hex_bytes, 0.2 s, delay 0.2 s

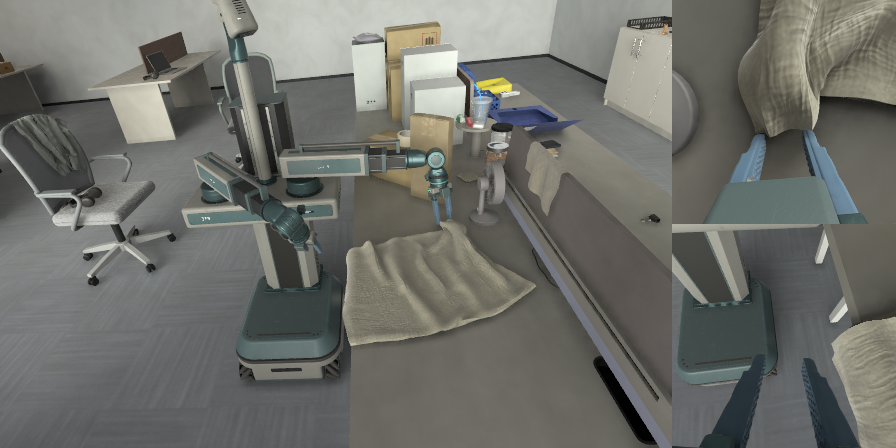R -162 789 1114, 15 82 56, 97 0 -25, 37. L 319 827 1289, 12 98 -17, -93 4 -38, 38. Camera 848, -6 53 85, 99 10 0

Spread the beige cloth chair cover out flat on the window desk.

84F80078F7FF8077FF89881C7FB77D800800800867
